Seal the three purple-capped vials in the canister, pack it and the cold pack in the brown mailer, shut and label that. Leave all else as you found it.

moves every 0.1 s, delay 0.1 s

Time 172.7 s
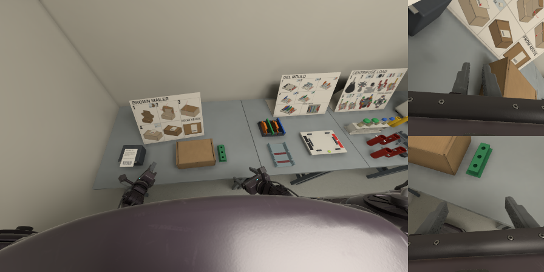C558 R551675304465571561587500550091e627571260 L425680316505546589560428534024e386593219

L440510489504483472505
L441509490504483472500
L445508490504485473500
R500500499 L456506492503488479500
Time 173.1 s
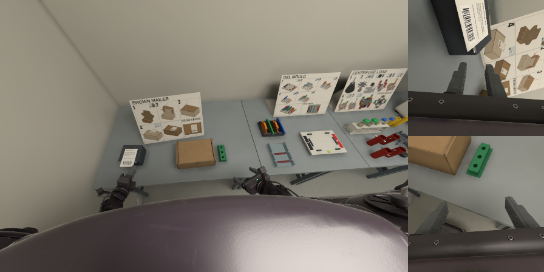C558 R551675304465571561587500550091e627571260 L399685312501539592516409539029e386591215

L469504493502491485500
L484501496501495492500
L496500498501498498503
hold
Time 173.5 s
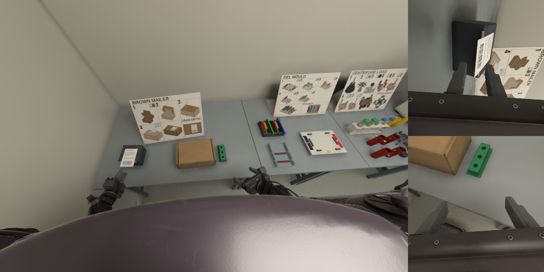C558 R551675304465571561587500550091e627571260 L390686310498537593499407537029e387592214

hold
hold
hold
hold
